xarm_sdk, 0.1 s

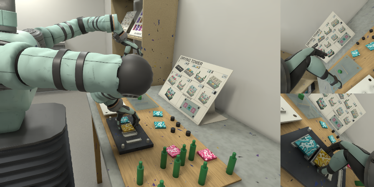R 427 -96 41, 0 0 -100, 100 1 0, 50, tips 12 7 105, 20 70 105, 6 70 105. L 524 122 272, 0 0 -100, -100 0 0, 81, tips 13 10 103, 18 -89 104, 3 -90 105. Base. Camera 228 -714 450, 35 86 -37, 93 -37 3
right.set_servo_cartesian([427.4, -95.7, 41.0, 179.9, 0.1, 90.3])
right.set_gripper_position(527)
right.move_thumb(12.3, 7.5, 104.7)
right.move_index(20.5, 70.0, 105.4)
right.move_middle(5.8, 70.2, 105.4)
left.set_servo_cartesian([523.6, 122.2, 271.6, 179.9, 0.0, -90.0])
left.set_gripper_position(850)
left.move_thumb(12.7, 10.3, 103.3)
left.move_index(17.8, -89.0, 104.3)
left.move_middle(3.4, -89.5, 105.2)
base.move(0.0, 0.0, 0.0)

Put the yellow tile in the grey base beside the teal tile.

right.set_servo_cartesian([428.5, -95.6, 50.5, 179.8, 0.1, 90.3])
right.set_gripper_position(629)
right.move_thumb(12.2, 2.8, 104.7)
right.move_index(20.4, 75.2, 105.4)
right.move_middle(6.0, 75.4, 105.4)
left.set_servo_cartesian([523.6, 122.1, 271.7, 179.9, 0.1, -90.0])
base.move(0.1, 0.0, 0.0)
